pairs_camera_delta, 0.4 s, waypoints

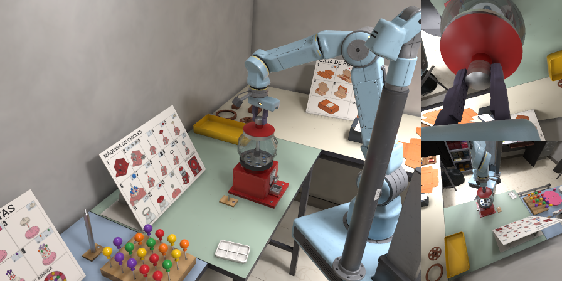R 160 -80 1361, 0 87 50, -75 -33 57, 28. Base. Camera 918, 0 -86 -50

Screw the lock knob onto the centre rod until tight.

position x=+10 y=-3 z=+5 rotation rx=+0.0 ry=+42.2 rz=+24.8 grip=-28 | base forward=+0 left=+0 turn_left=+0.0
